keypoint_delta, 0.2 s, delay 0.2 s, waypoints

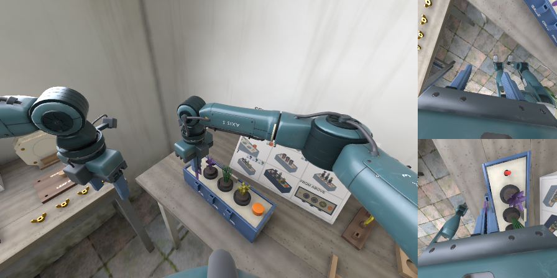R -42 407 369, 0 100 0, 71 0 71, 3. L -232 332 233, -1 100 1, 95 2 -30, 67. Base. Head 4 38. Camera 577, 0 62 79, 100 0 0

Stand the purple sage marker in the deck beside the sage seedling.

R500512500504501504497501498 L500499500505500499496501501 B500500500
